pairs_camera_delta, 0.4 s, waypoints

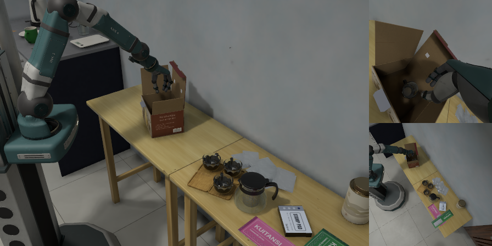R -107 -154 1586, -3 85 52, 78 -30 55, 23, tips 15 27 124, 21 66 126, 4 66 125. Base. Camera 923, -1 -85 -53

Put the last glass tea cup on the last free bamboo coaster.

position x=-1 y=+110 z=+78 rotation rx=-0.1 ry=-0.8 rz=-0.5 grip=+1 thumb thumb_x=+0 thumb_y=+0 thumb_z=+0 middle middle_x=+0 middle_y=+1 middle_z=+0 | base forward=+0 left=+0 turn_left=+0.0
